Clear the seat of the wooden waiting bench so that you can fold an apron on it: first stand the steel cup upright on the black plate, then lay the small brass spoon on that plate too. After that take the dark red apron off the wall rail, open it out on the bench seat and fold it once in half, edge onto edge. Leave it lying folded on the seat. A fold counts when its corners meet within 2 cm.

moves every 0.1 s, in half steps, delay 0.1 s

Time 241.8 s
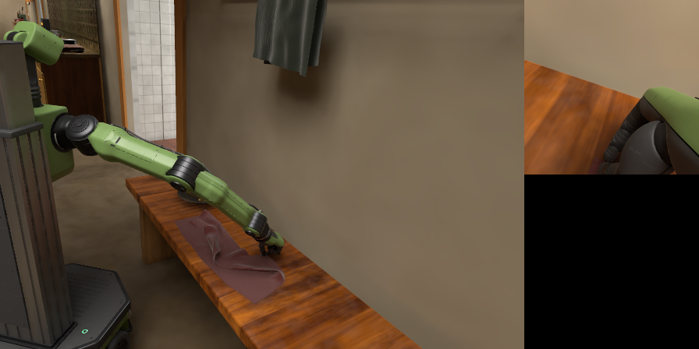C522 R519700541484596524588503548000t515539624i516556625m507544573r490540566e453608501

R498502499t499503501i500498501
R500492500502494504500i500497500
R501478498507490507500t499494500i499504500
R503462499510486510500t500484500i499514500
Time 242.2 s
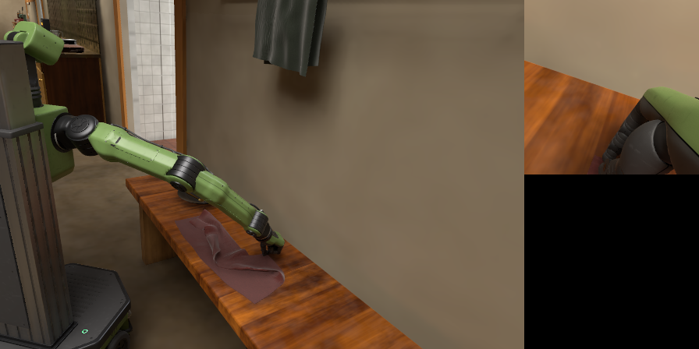C522 R519699541481595525586504550000t515540625i516555626m507544574r490540566e453608501

R501454498510486510500i499514500
R501468498507490507500
hold
hold
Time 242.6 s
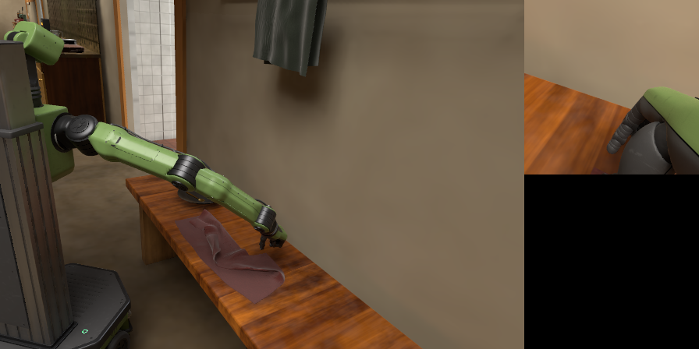C522 R520691541474592529582505557016t515525625i515568625m507544574r490540566e453608502

hold
hold
R490506490507506507500t500497500i500503500
R480512484515510517500t500489500i500511500
R475514480518512520500t500485500i500515500
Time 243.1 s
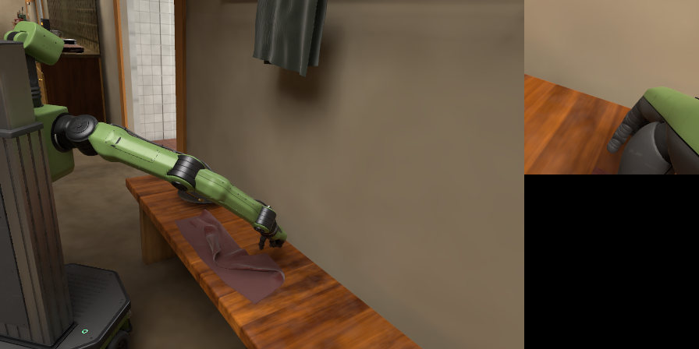C522 R519692541472591531582506556018t515524625i515569625m507544574r490540566e453609501

R472514481518514520500
R469514481517514521500
R470514484515510520500
R483510489511506512500
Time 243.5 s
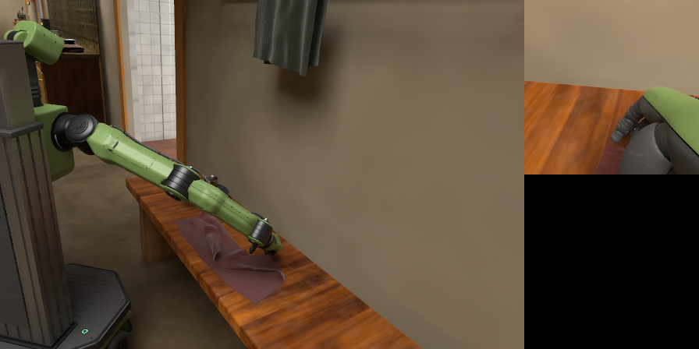C522 R512694537463580546586512549039t515510625i515584625m507544574r490540566e450615497

R497504498
R499506502496498499500
R501510503489498495500
R499510502487498494500
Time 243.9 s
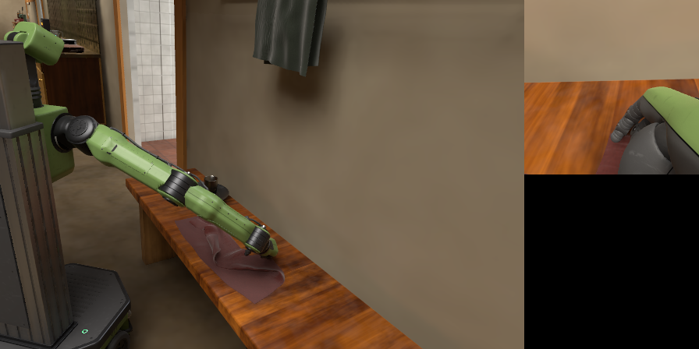C522 R510697536460578549587515548040t515509625i515584625m507544574r490540566e449617496

R501510503487498494500
R509506508481496492500
R519500515475496488500
R522498517471496485500
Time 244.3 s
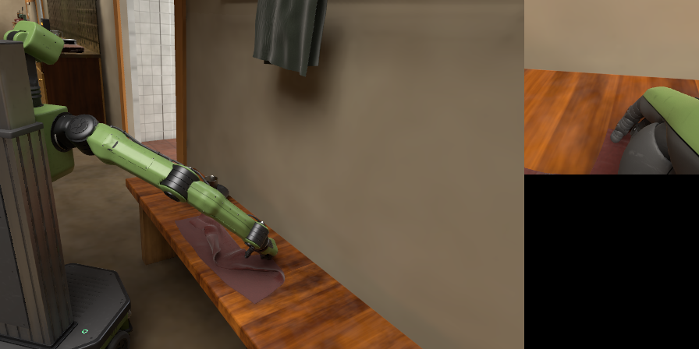C522 R511698536463584540587515548039t515509625i516583625m507544574r490540566e450613497

R518498517473494486500
R509500511482496490500i499502500
R504500505495500497500i499503500
R506496502508502498500
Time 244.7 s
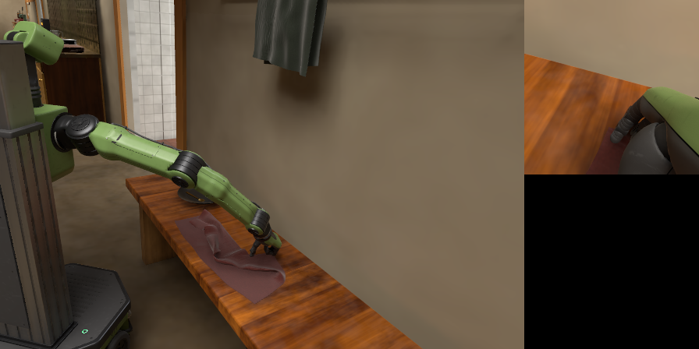C522 R515698539471593523587515548039t515509625i516582625m507544574r490540566e454605502

R511494502517502497500
R514496507511500491500
R518500510505500486500i500499500
R512502508502500489500
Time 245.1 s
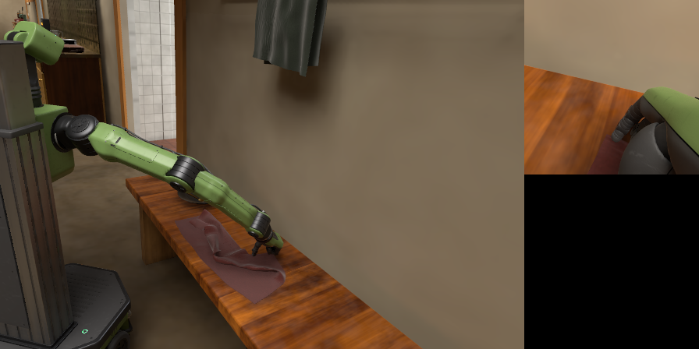C522 R517698540474592530587509548041t515509625i515585625m507544574r490540566e452609500

R503502502501500496500
R502500501
hold
R500500500
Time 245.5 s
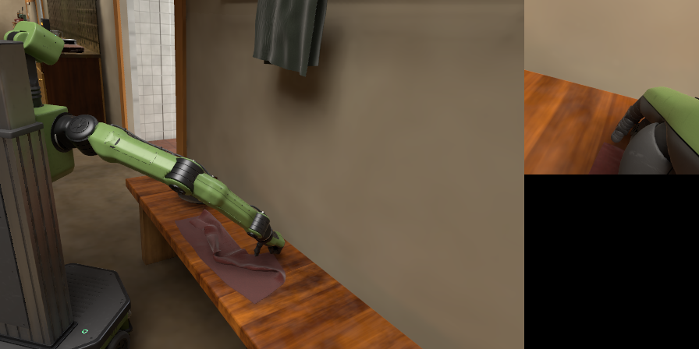C522 R519698541479593531588504548040t515509625i515585625m507544574r490540566e452610500

R502504501495500497500
R502510501490500493500
R502510501488498492500
R503510499488498492500
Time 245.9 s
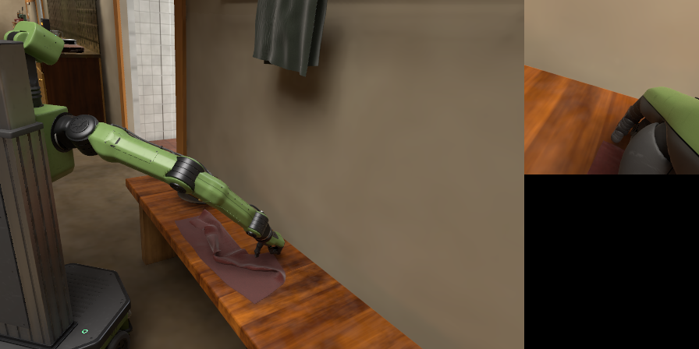C522 R519699541482595526588503548040t515509625i515585625m507544574r490540566e452609500

hold
R498506499
hold
Ri499503500
R497506498497502501500i499504500
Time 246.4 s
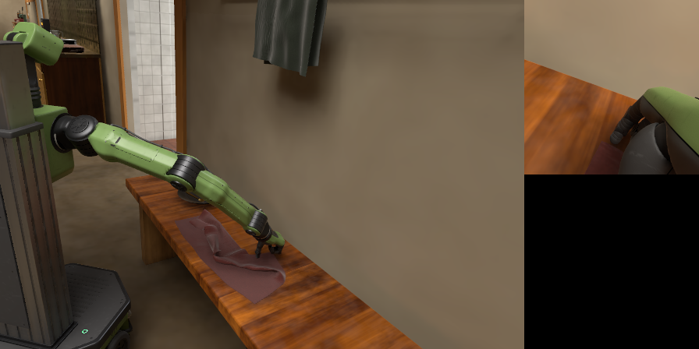C522 R520700541485596523587502549039t515509625i516582625m507544574r490540566e453608501

R497506498494502501500
R496506499492500502500t500502499i499501500
R497506498493500500500t500503499i499500500
Rt500501500i499497500
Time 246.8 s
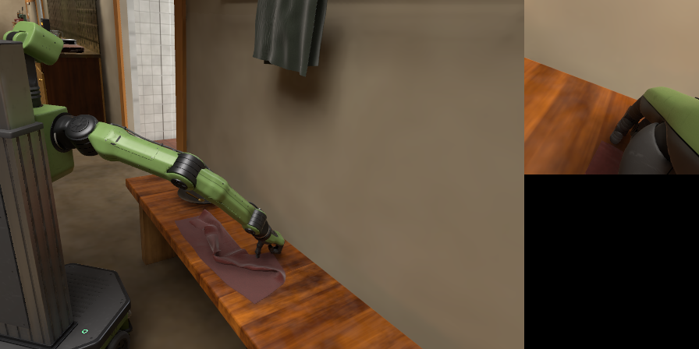C522 R520700541487597519588503548038t515510624i516582625m507544574r490540566e454606502

Rt500507500i500491500m500500499r500500499
Rt500504500i499497500m499500500r500499500
Rt500504500i499495500r500499500
Rt500510499i500488499m500500498r500500498
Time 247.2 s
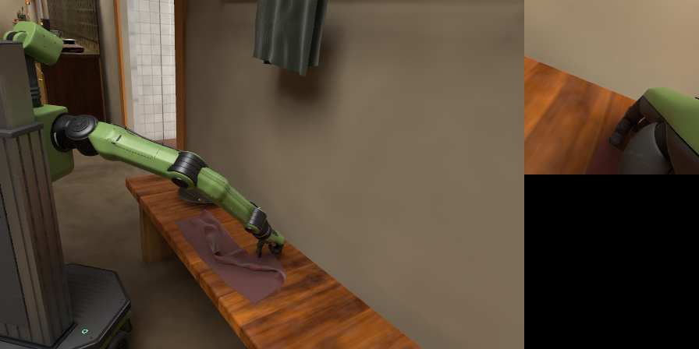C522 R520700542487597519588502548032t515515624i516580625m506544573r490540565e454606502

Rt501517497i501481497m500500497r500500497
Rt502518497i502478496r500500497
Rt501514497i501484497m500500497r500500497
Rt500506500i500495500m500500497r500500497
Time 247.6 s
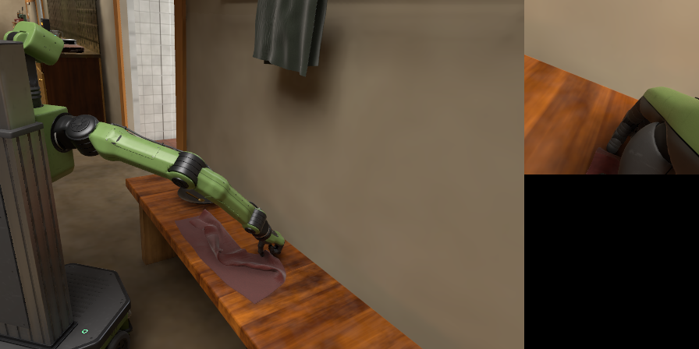C522 R520700541487597519588503548009t516529622i517563623m506544571r490540563e454606502

R497500501501500503500t499500501i499501501m500500497r500500497
Rt499497502i499503502
R500500500502500501500t499495502i499504502m501500500r500500501
Rt499492502i499507502m500500502r500500504
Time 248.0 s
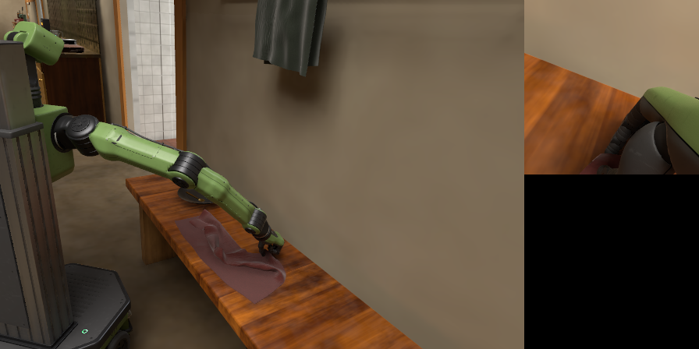C522 R520700541485597519588504548002t516535622i516559623m506544567r490540559e454606502

Rt499491502i499509502m500501504r500500506
Rt499502501i499501502m500500506
R498502499
Rt500506500i500498501
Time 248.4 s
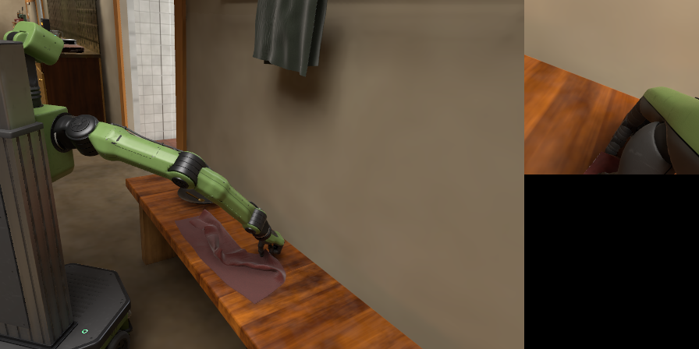C522 R520700541485597519588504548010t515528624i516562625m506544571r490540565e454606502

Rt500506500i500495500
Rt500505500i500495500
Rt500505500i501494500
Rt500505500i501493500
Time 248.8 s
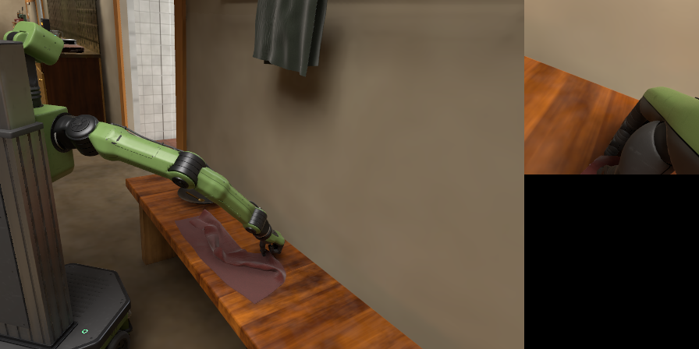C522 R520699541486597519588503548001t515536625i516559626m507544574r490540566e454606502

Rt500505500i501492499
Rt500505500i501491498
Rt500506500i501491498
Rt500505499i501494498
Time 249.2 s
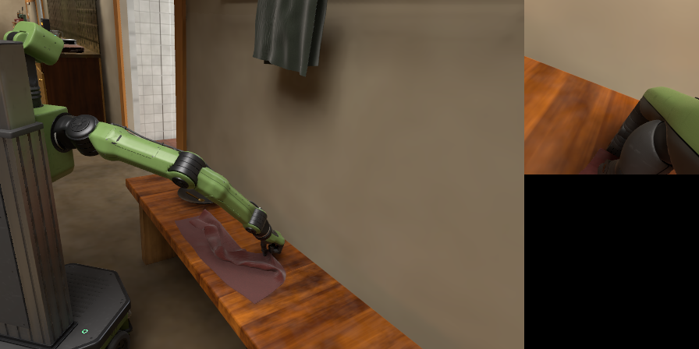C522 R520700541486597519588503548000t515539625i516555627m507544574r490540566e454606502

Rt500511496i502487496m500500499r500500499
Rt502518492i504479492m500500497r500500497
Rt502523490i505474489
Rm500500497r500500497
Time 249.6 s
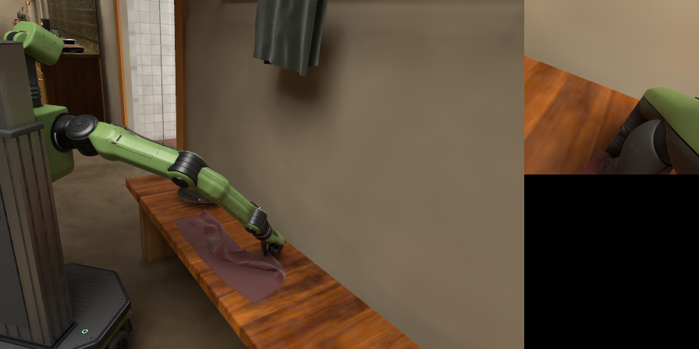C522 R520700541485597519588504548000t515540625i516554626m507544573r490540564e454606502

Rm500500497r500500497
Rm500500497
Rm500500497r500500497
Rm500500497
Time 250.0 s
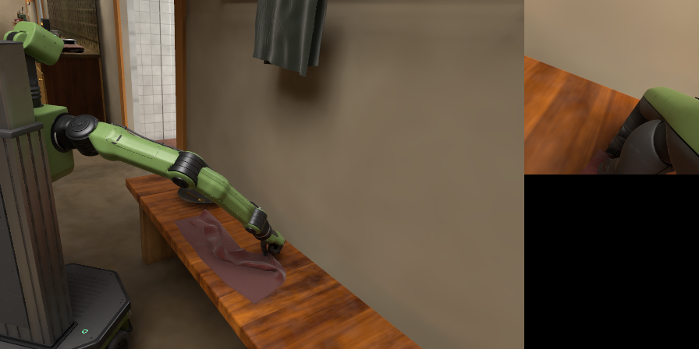C522 R520700541485597519588504548000t515540625i516554626m507544568r490540560e454606502

R498502499502500501500m500500497r500501497
R498496499503494502500m500500497
R499486497507488504500m500500497
R499474497508484506500t502520492i504479491m500501498r500501499
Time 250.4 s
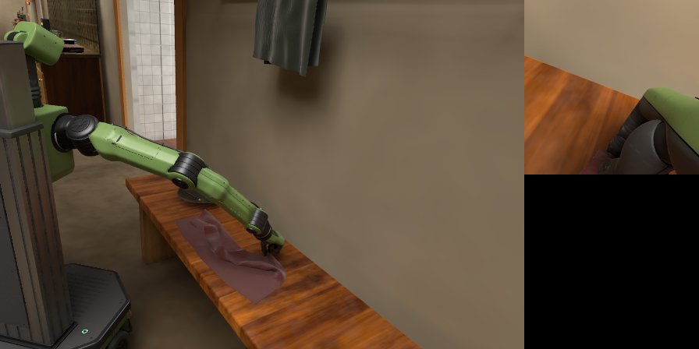C522 R520699541483596520586504551000t515540625i516554626m507544564r490541557e454607502

R501466496511482505500t501514495i503485495
R500458490515474503500t500512496i502487496m500501499r500501499
R498448484517468500500r500502499
R494446477515466496500t500514495i501486495
